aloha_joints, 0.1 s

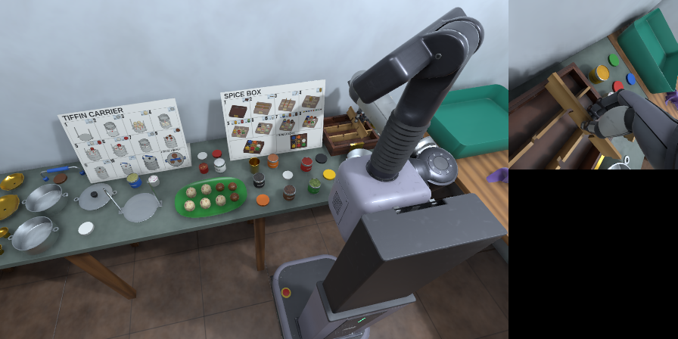R joints 109 -16 -44 75 42 -50 56, 556 -276 95, -2 37 -93, 1 -93 -37, 1, tips 12 32 105, 19 47 105, 6 46 106, -8 36 46. Torso joints 755. Base. Camera -264 340 916, 62 -11 -78, -20 -98 -2
[1.896, -0.286, -0.762, 1.307, 0.739, -0.865, 0.980, 0.02, 0.012, 0.032, 0.105, 0.019, 0.047, 0.105, 0.006, 0.046, 0.106, -0.008, 0.036, 0.046, 0.755, 0.000, 0.000, 0.000]

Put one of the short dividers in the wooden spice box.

[1.870, -0.269, -0.760, 1.264, 0.722, -0.888, 0.970, 0.00, 0.013, 0.045, 0.100, 0.018, 0.040, 0.102, 0.004, 0.039, 0.102, -0.008, 0.036, 0.046, 0.755, 0.000, 0.000, 0.000]
